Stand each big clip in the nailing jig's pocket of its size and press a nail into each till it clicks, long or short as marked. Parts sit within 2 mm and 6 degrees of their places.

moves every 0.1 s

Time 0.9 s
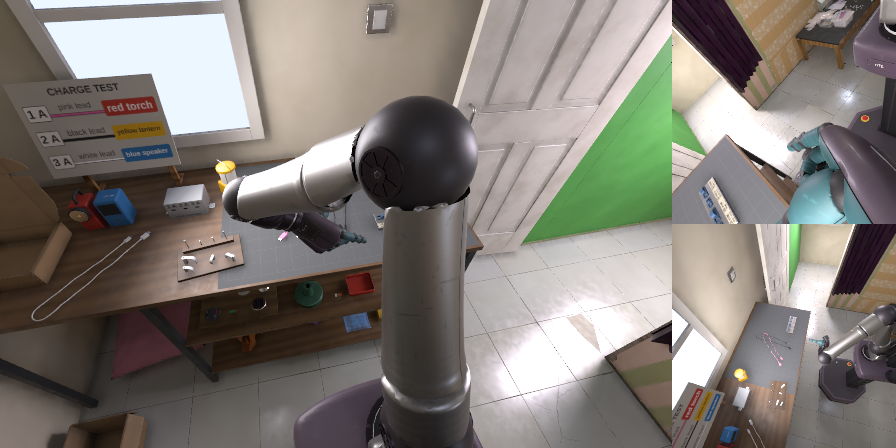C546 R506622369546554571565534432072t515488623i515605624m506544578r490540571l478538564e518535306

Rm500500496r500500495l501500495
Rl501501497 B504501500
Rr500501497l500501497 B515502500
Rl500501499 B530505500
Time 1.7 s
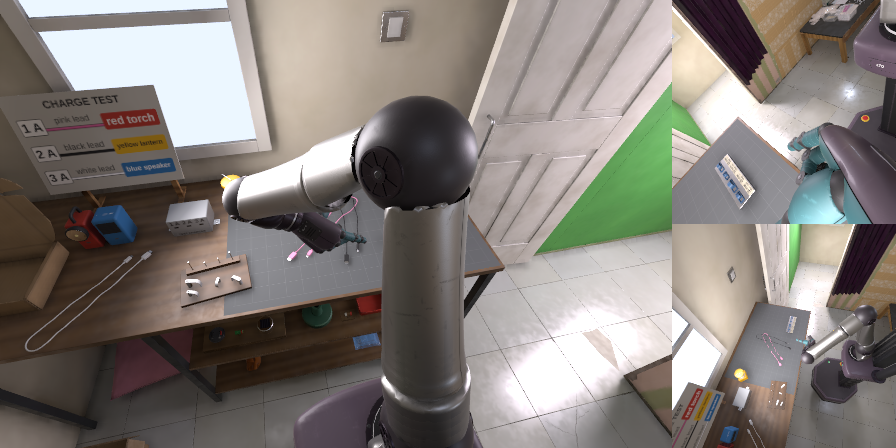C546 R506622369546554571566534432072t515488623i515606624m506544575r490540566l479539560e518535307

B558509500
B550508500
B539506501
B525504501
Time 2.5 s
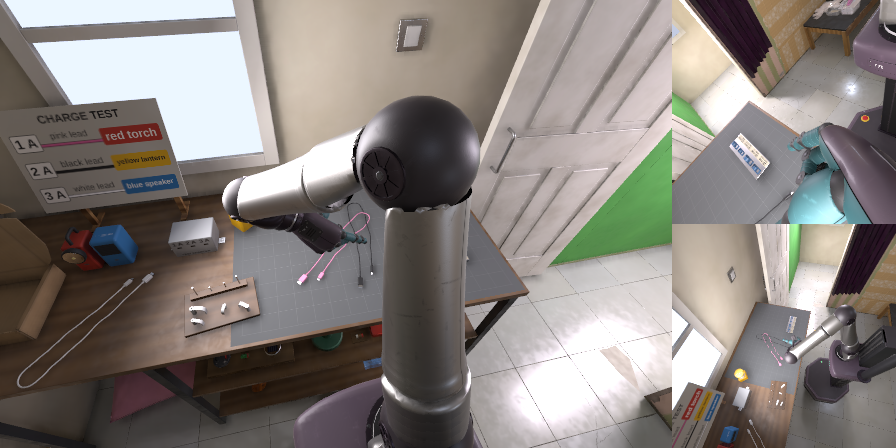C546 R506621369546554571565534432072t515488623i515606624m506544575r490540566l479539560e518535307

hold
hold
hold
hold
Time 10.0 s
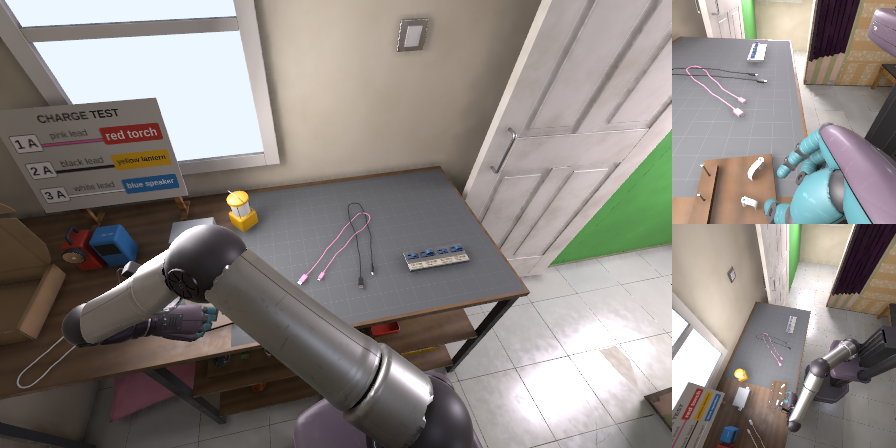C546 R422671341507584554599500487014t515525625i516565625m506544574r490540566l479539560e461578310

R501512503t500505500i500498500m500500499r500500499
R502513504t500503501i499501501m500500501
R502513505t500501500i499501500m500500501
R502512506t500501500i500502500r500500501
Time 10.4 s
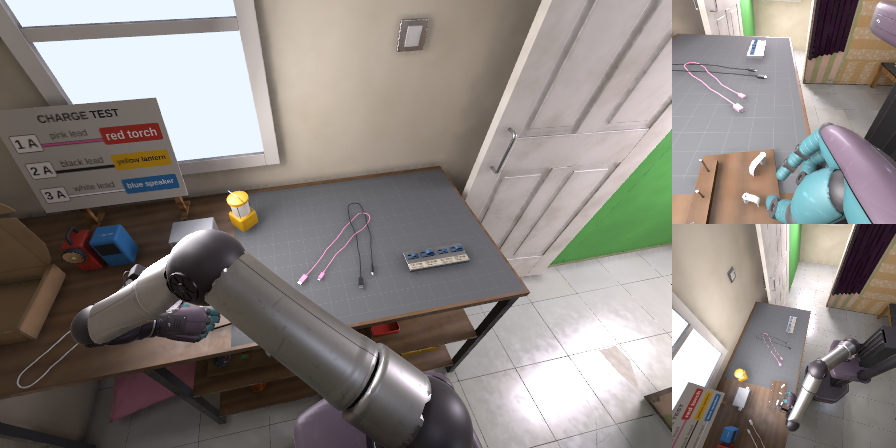C546 R422675342508584554599500486009t515529625i516562625m506544574r490540565l479539559e460581311

R502510506t500501500i500501500
R502506504
hold
hold
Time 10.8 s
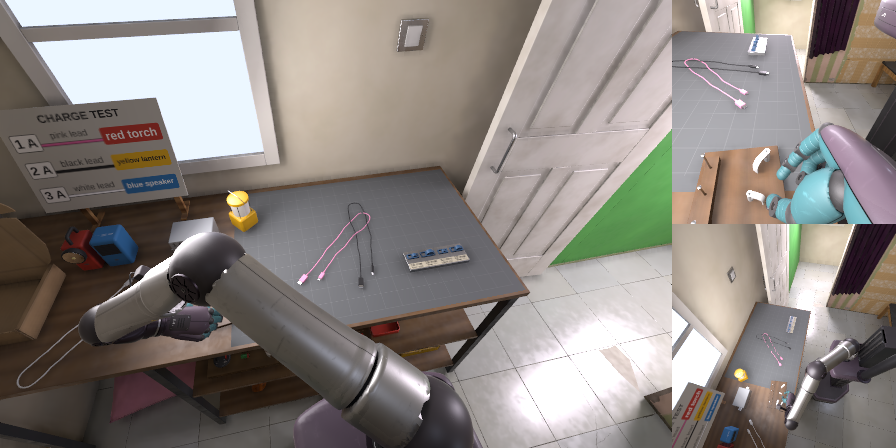C546 R423679344508584554599500486008t515530624i516563625m506544574r490540566l479539559e459583312

hold
R502507504
R503514509
R504522515
R504524516
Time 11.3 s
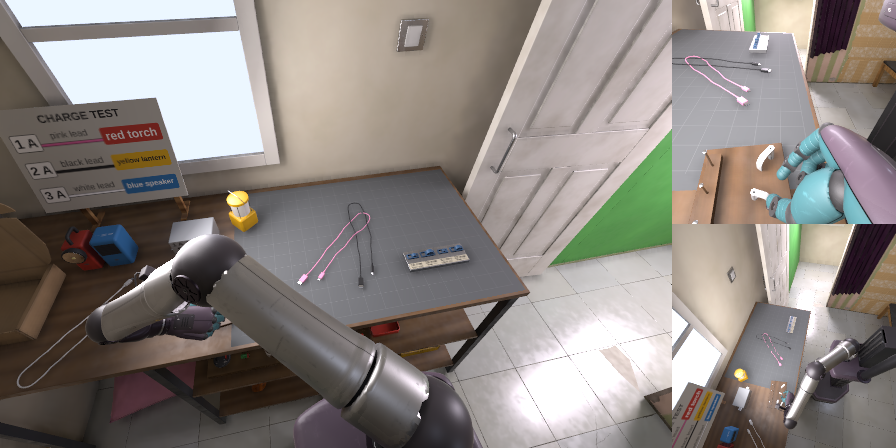C546 R423683347508584554599500486008t515530624i516563625m506544574r490540566l479539559e459586313

R503522514
R503517511
R502512508
R502508506
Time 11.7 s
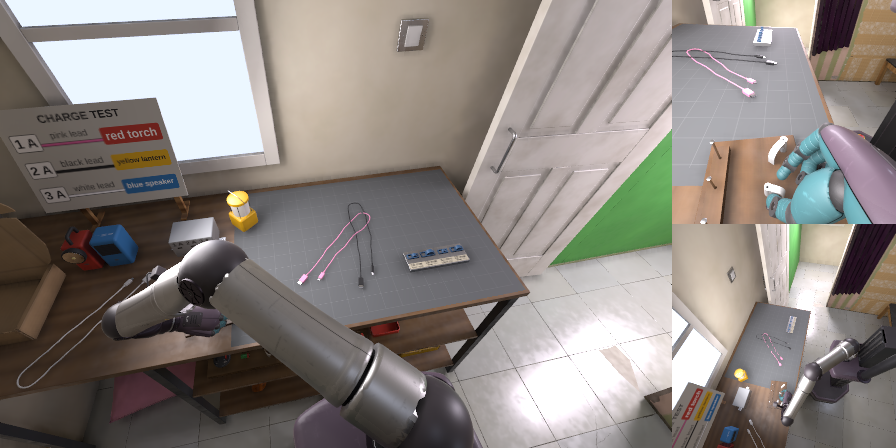C546 R424689352508584554599500486008t515530624i516563625m506544574r490540566l479539559e458591315

R501506503
R501503502
hold
R501500500
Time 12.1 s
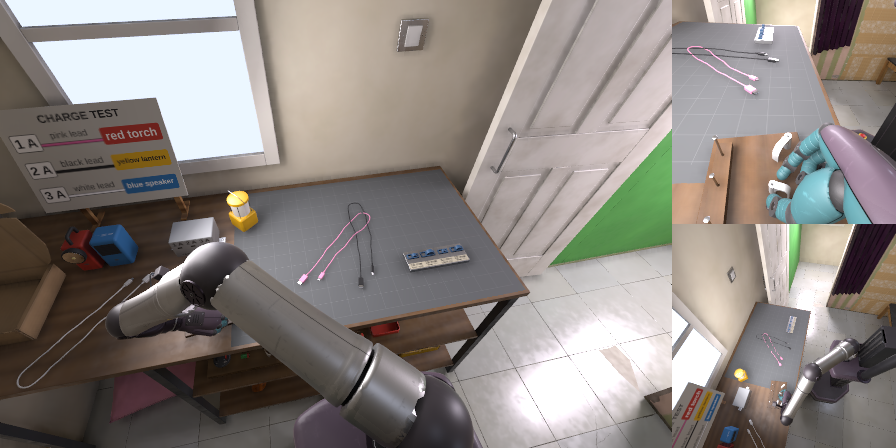C546 R424691353508584554599500486008t515530624i516563625m506544574r490540566l479539559e458593315

Rt500505500i500497500
hold
Rt500505500i500496500
Rt499505500i500496500
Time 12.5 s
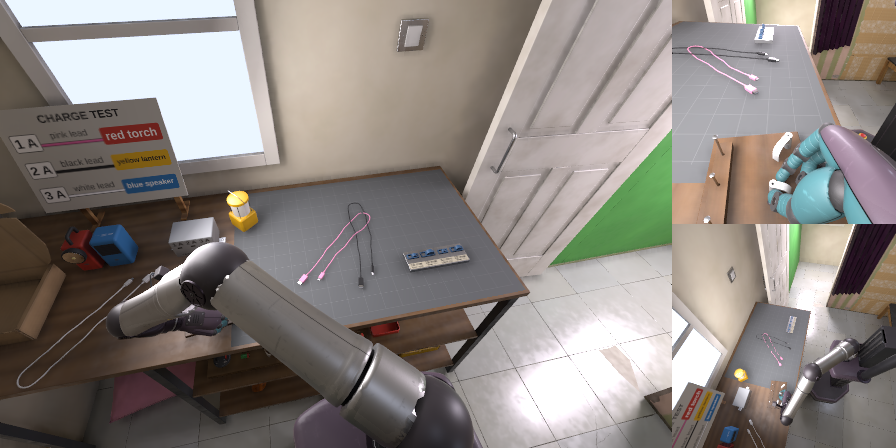C546 R424691353508584554599500486001t515536625i516559625m506544574r490540566l479539559e458593315

Rt499505500i500496500
Rt500505500i501496500
Rt501503499i501498499
Rt501505498i501495498m500500497r500500497l500500498
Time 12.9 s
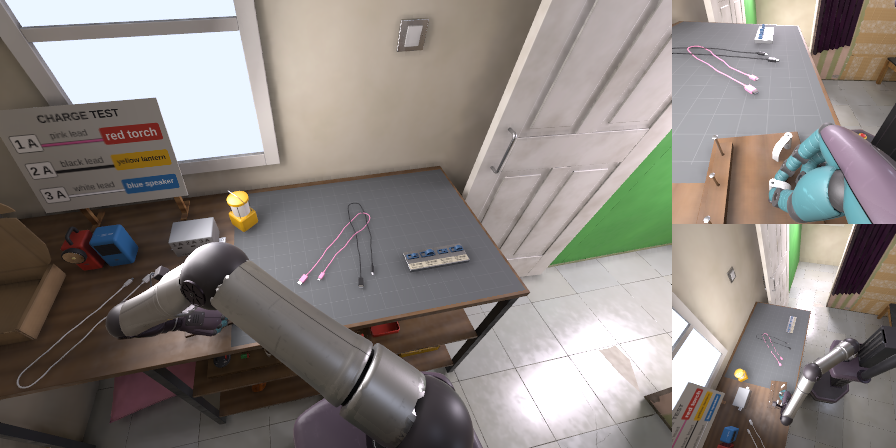C546 R424691353508584554599500486000t515538625i516558626m506544574r490540566l479539559e458593315

hold
Rt500507498i500493498m500500497r500500497l501500497
Rm500500497r500500497
Rm500500497l500501498
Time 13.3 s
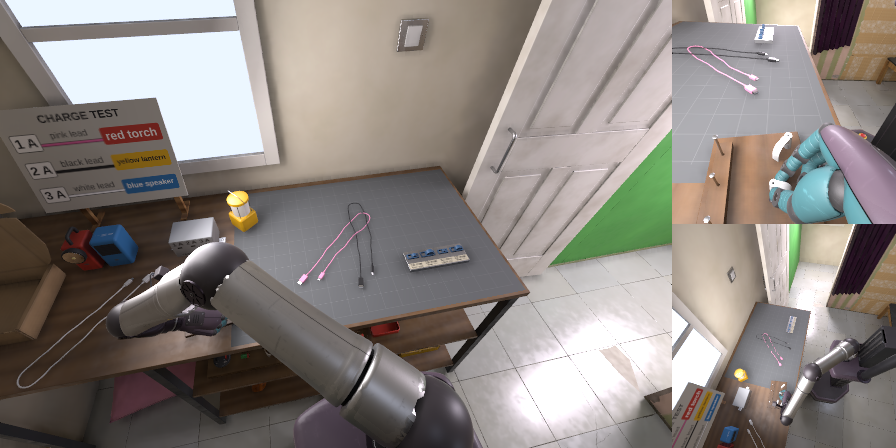C546 R424691353508584554599500486000t515538625i516557625m506544570r490540562l479539556e458593315

hold
Rt501507498m500500497r500501498l500501498
R501497499
R501486499
R502472500500499500500
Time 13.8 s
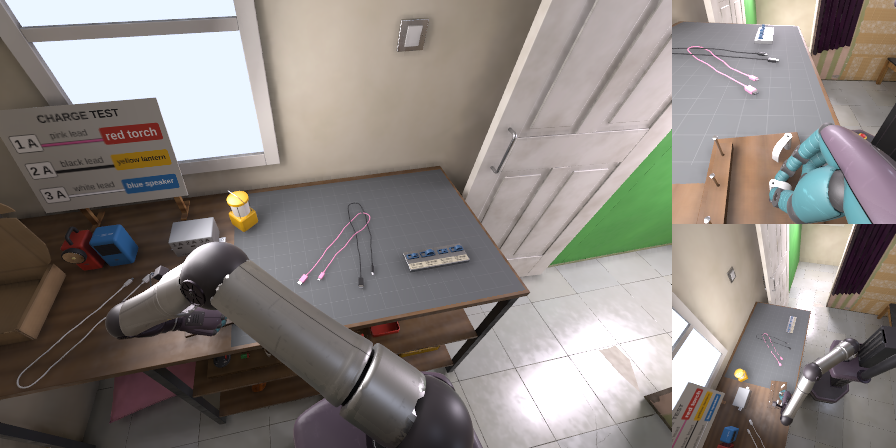C546 R424690353508584554599500486000t515538625i516557625m506544567r491541560l479540554e458592315

R506456502500496499500e511465496
R512448505500492499500
R524449513501489498500
R536456521501486498500
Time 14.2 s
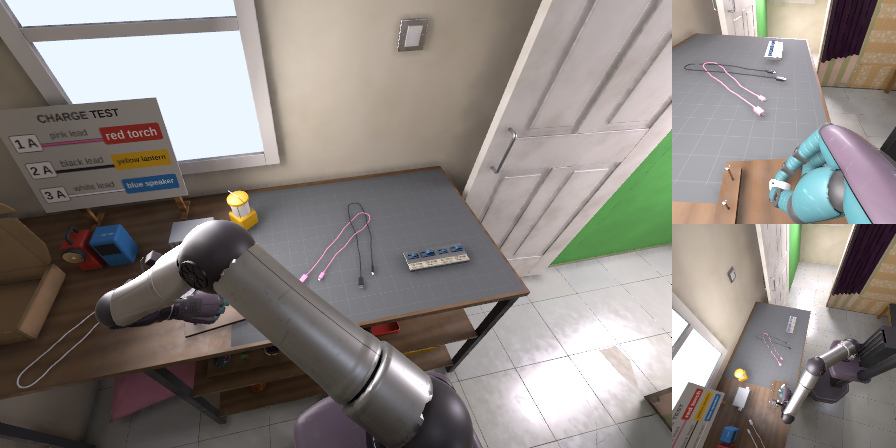C546 R427675354504584555600499494000t515538625i516557625m506544567r491541560l479540554e464578315

R548469529502485497500
R555481532502484497500
R559490533502483497500
R561494533502482497500
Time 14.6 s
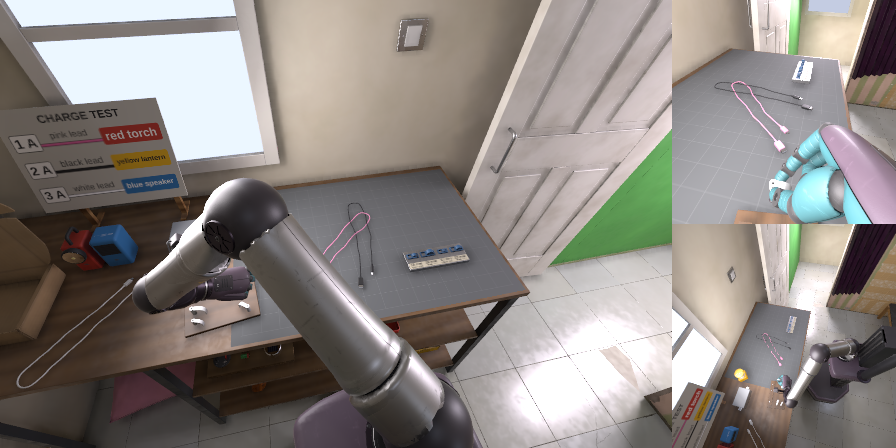C546 R444667365496582557599496513000t515538625i516557625m506544567r491541560l479540554e476562317

R562495532502481497500
R563495530503481497500
R564496527502480497500
R565497525502480496500e531476496
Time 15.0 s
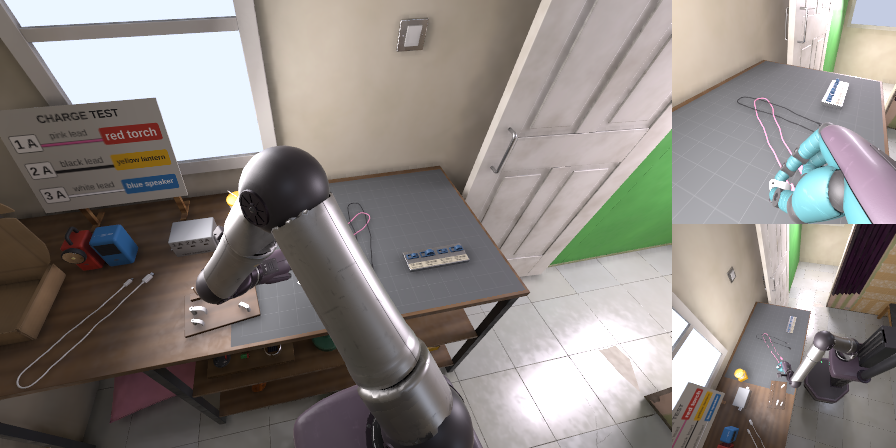C546 R462665375487581557594492532000t515538625i516557625m506544567r491541560l479540554e489552317

R566497523501479496500
R567497521502479496500
R567498520502478497500
R567499519502478497500
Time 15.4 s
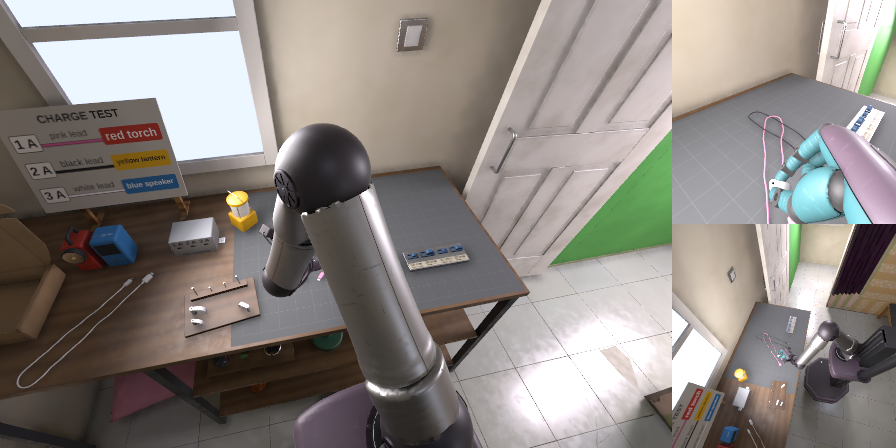C546 R483664383477581554583487554000t515538625i516557625m506544567r491541560l479540554e499546317

R567499519502478497500
R568499517502478497500
R568499516503478498500
R568500514503478498500
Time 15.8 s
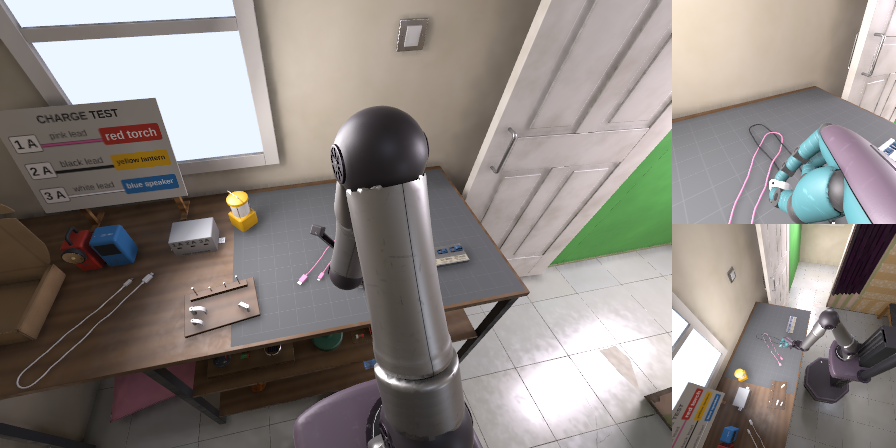C546 R509664390466581548563482575000t515538625i516557625m506544567r491541560l479540554e515544322

R568501513504478499500t502507498r499501499
R568501512504478499500
R569501512504478500500
R569500512504478500500
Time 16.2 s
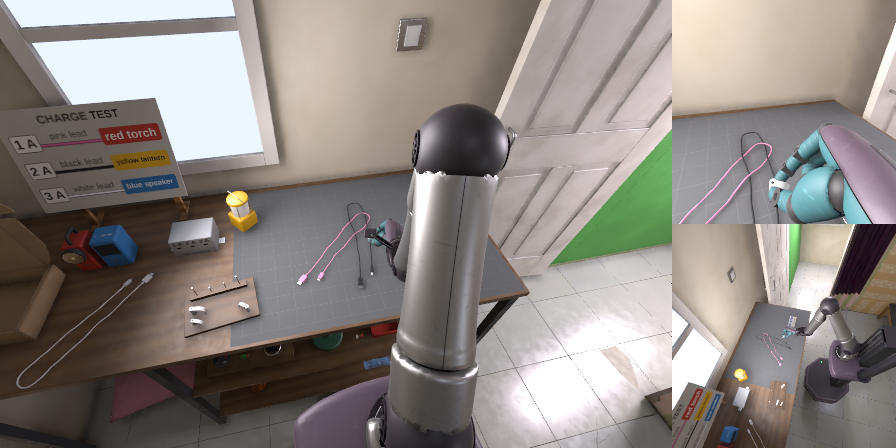C546 R531665394456580541542478588000t516538625i516557625m506544567r490542559l479541554e538547326

R569501511504479500500
R569502511504480500500
R569503510504481500500
R569504509504481500500
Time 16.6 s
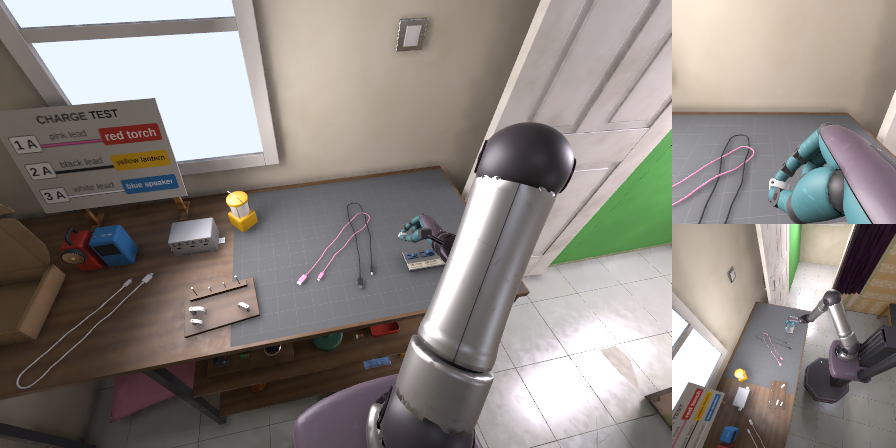C546 R554666397447578533520474594000t516538625i516557625m506544567r490542559l479541554e558554327

R568505508503482500500
R566507507503483500500
R561514506502485500500
R553521504502488501500
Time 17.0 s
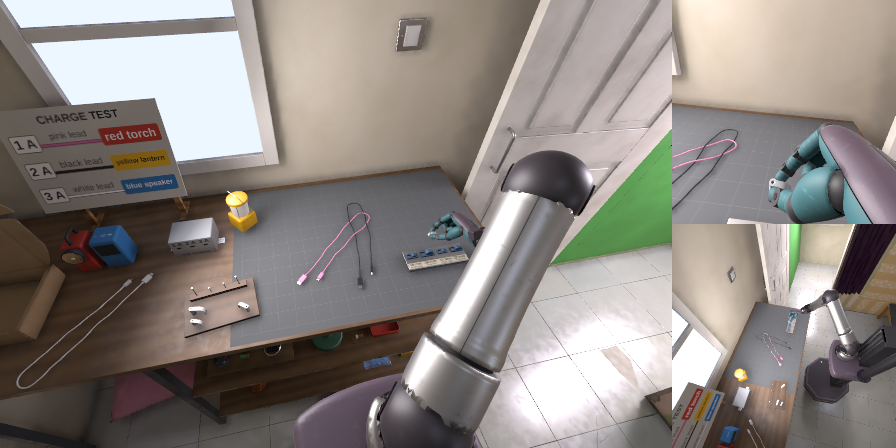C546 R577668400441577524501471596000t516538625i516557625m506544567r490542559l479541554e572566330

R538529503502490501500
R523533501502493500500
R510532500
R504526499
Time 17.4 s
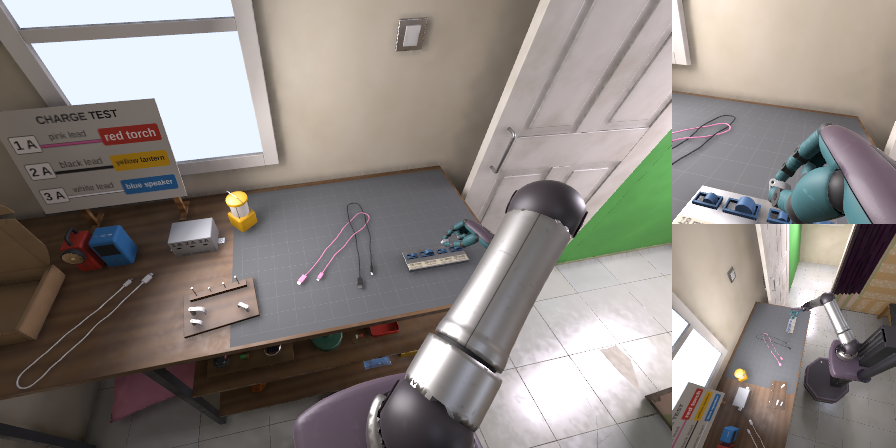C546 R587679401439577519491470595000t516538625i516557625m506544567r490542559l479541554e580581334

R500516499
hold
hold
hold
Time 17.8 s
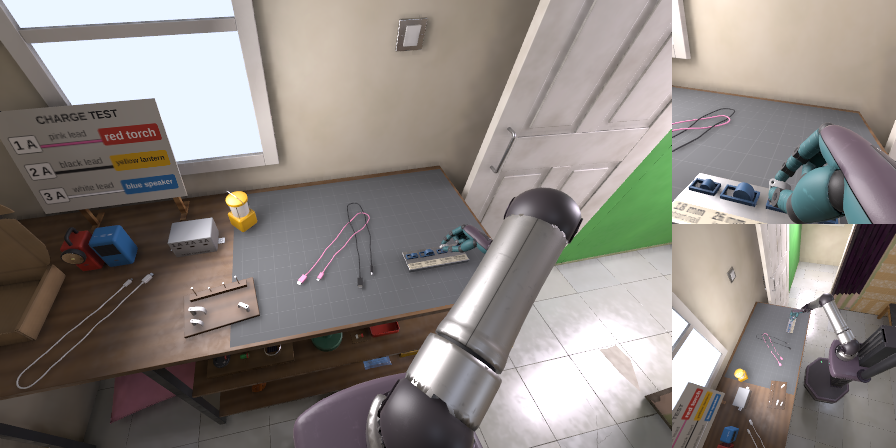C546 R588684401439577519491469595000t516538625i516557625m506544567r490542559l479541554e581584334

hold
R500499500500499500500
R500501500500498500500
R500505502501495499500
R500507502501495498500
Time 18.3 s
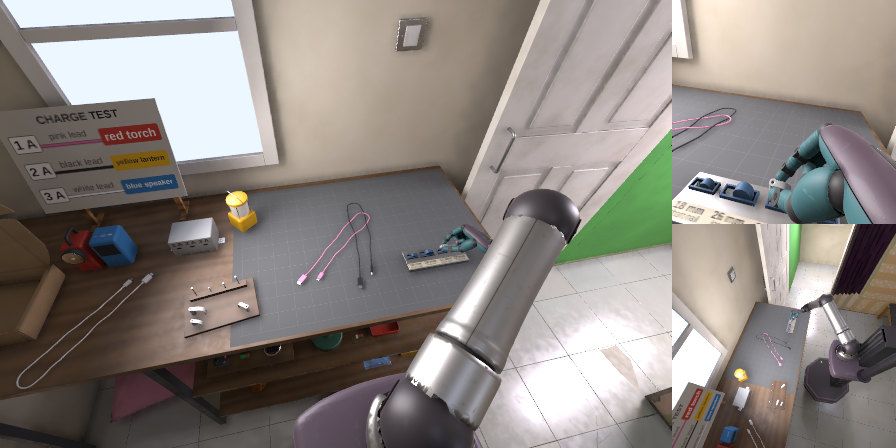C546 R588684401438577518489469595000t516538625i516557625m506544567r490542559l479541554e582586335

R500508501501496498500
R500507500
R500504499
R500502499
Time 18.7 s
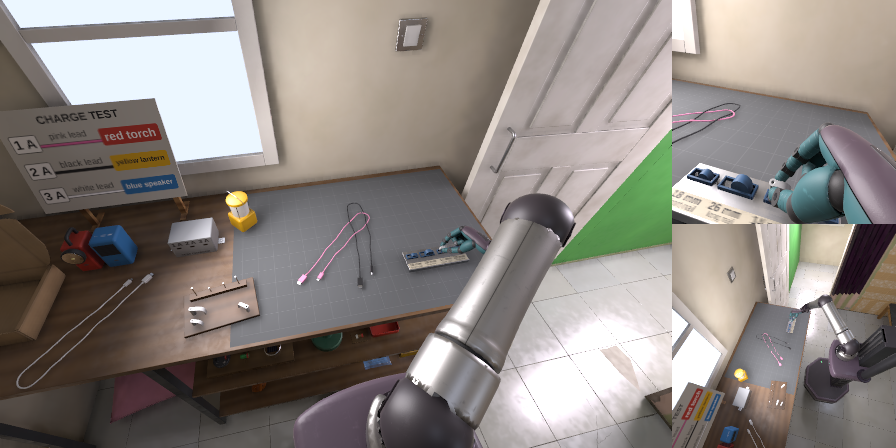C546 R588687401439578516485469594000t516538625i516557625m506544567r490542559l479541554e582589336

hold
R499500499
hold
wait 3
R498499498t500507498
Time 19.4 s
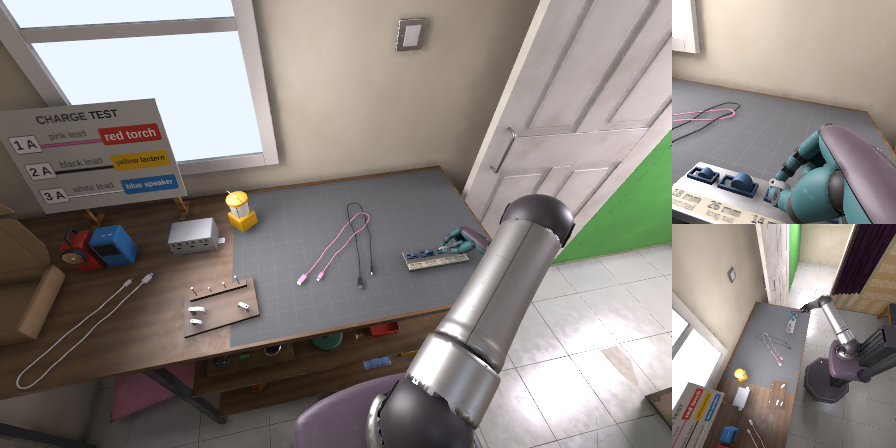C546 R588687401439578516485469594000t516538625i516557625m506544567r490542559l479541554e582589336

R497499498
hold
hold
hold
R501499499499500502500
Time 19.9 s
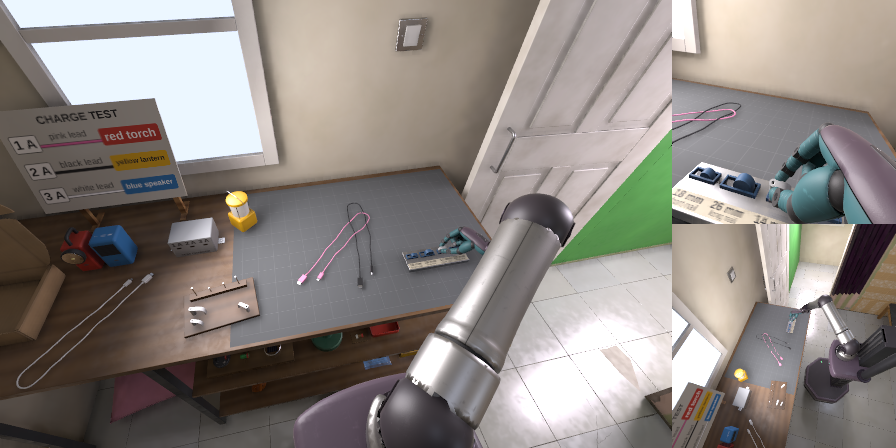C546 R587687401439578516485469594000t515538625i516557625m506544567r490542559l479541554e582588336

R502500500499501503500
R502501499499501503500
R500502499
R499502499
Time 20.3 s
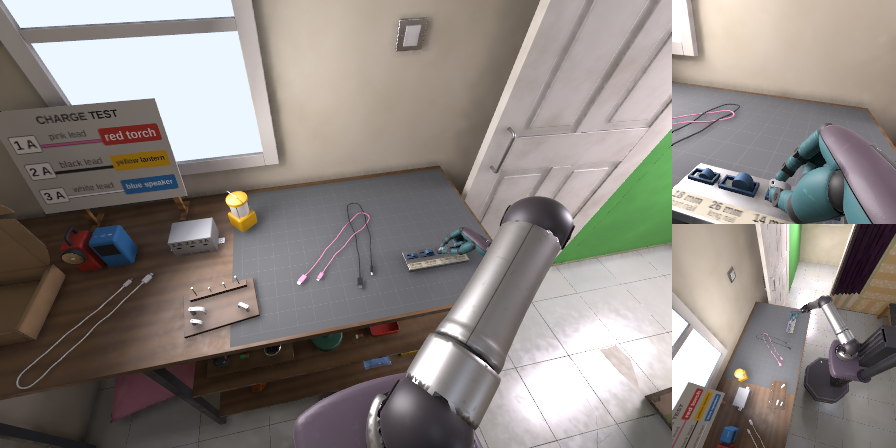C546 R588688401437576516487469594000t515538625i516557625m506544567r490542559l479541554e583590336

hold
R500501499
R500501499
R501502498
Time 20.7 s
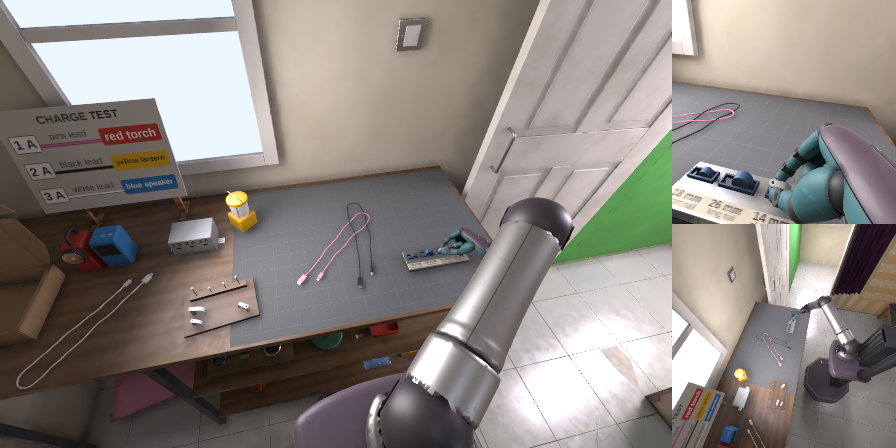C546 R588689401437576516487469594000t515538625i516557625m506544567r490542559l479541554e583591336

hold
R500501498499500500500
R499500499496500499500
R499500501490500497500
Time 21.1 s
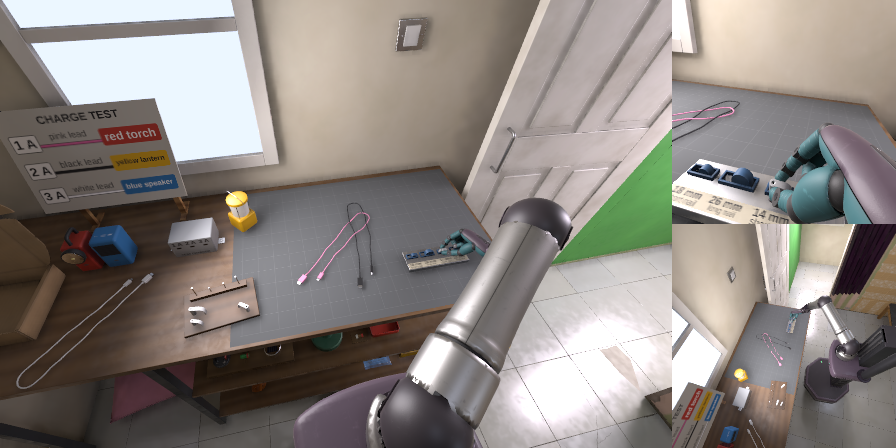C546 R588689401437576514487472595000t515538625i516557625m506544567r490542559l479541554e583591336

R498500504484500495500
R497500505480500494500
R497499505480500494500
R498499503486500495500
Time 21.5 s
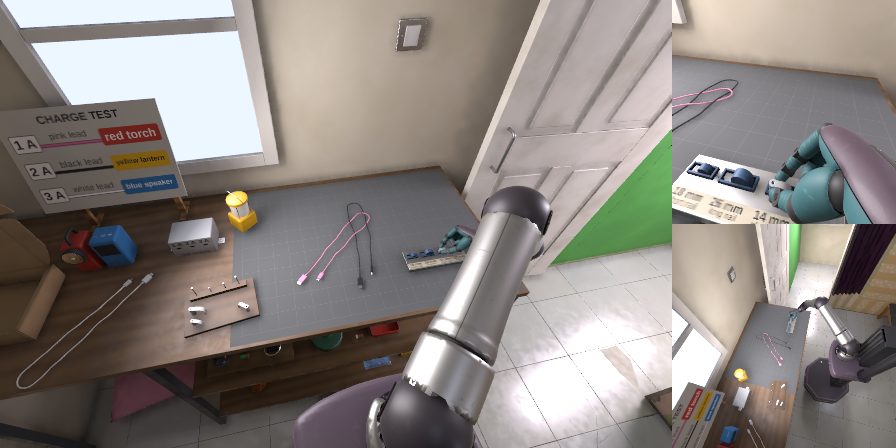C546 R588690402442581497486494599000t515538625i516557625m506544567r490542559l479541554e576588341

hold
hold
hold
R499499500500500500500t501506498i501496499
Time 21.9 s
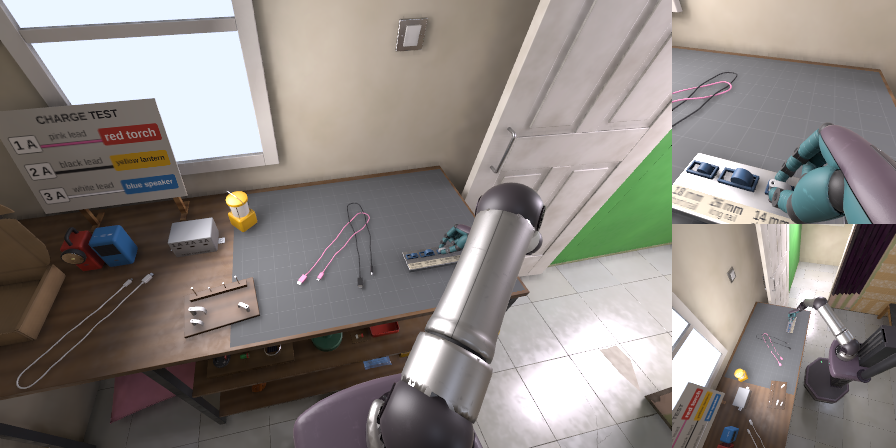C546 R588690402443582494486498599000t515538625i516557625m506544567r490542559l479541554e573588342

Rt500502500i500499500
Rt500499500i500501500
Rt500497500i500503500
Rt500495500i499505500
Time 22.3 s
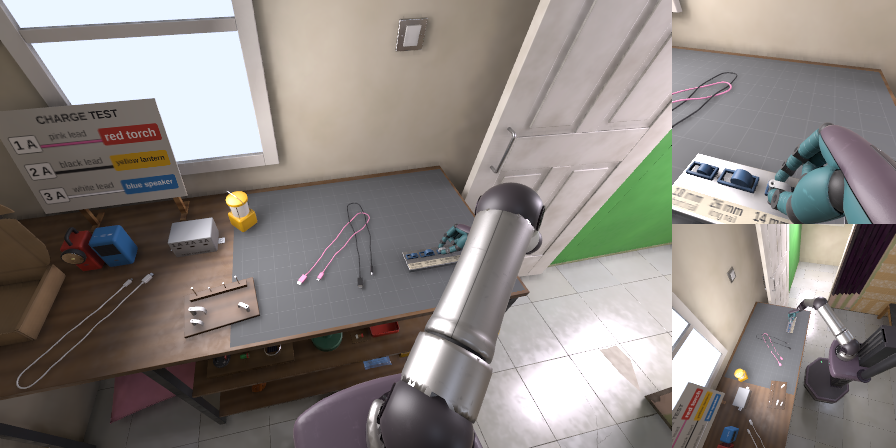C546 R588690402443582493486498599000t515536625i516558625m506544567r490542559l479541554e573588342

Rt500491499i499508500m500500502r500499503l500500502
Ri499505500m500501504r500499505
R500499498t500496500
Rt500499500m500500502r500499503l500500502
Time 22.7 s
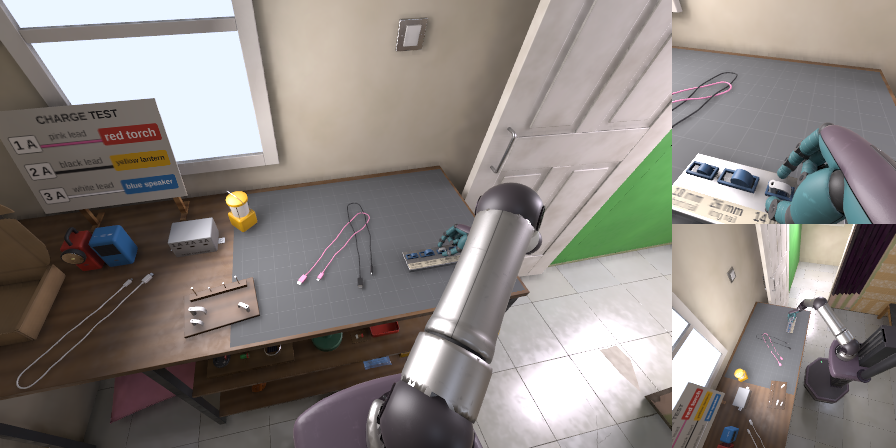C546 R588690402443582493486498599012t515527625i515565625m506545570r490541564l478541556e573588342

R500495499t500501500m500500502r500500502
R500490499m500500502r500500502l500500502
R499483499m500500502
R499477499m500500502
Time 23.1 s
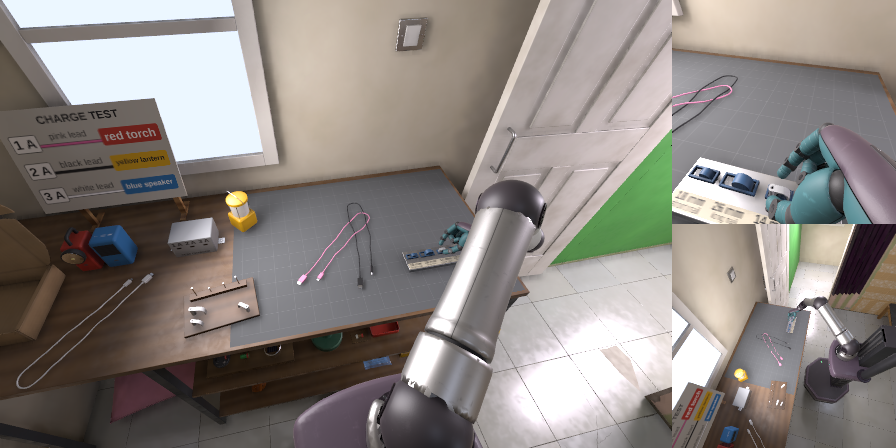C546 R588686402443582494486498599011t515528624i515565625m506544572r490541566l478540558e573586342

R498469499l500499501
R496463499m500499501
R484458497m500499501
R469459495500501501500l501500501e477459489
